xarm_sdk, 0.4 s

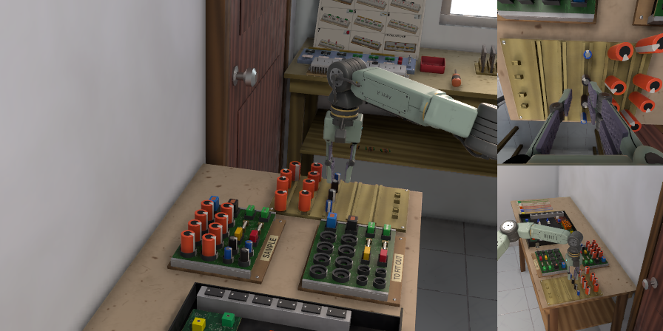R 679 -307 73, 0 1 -100, 79 -62 -1, 28. Base. Camera 1544 939 809, -40 -81 -43, -90 44 3
arm.set_servo_cartesian([679.1, -307.2, 73.5, -179.6, -0.1, 51.8])
arm.set_gripper_position(196)
base.move(0.0, 0.0, 0.0)

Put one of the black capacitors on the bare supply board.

arm.set_servo_cartesian([665.8, -340.7, 72.0, -179.9, 0.3, 52.3])
base.move(0.1, -0.1, 0.0)
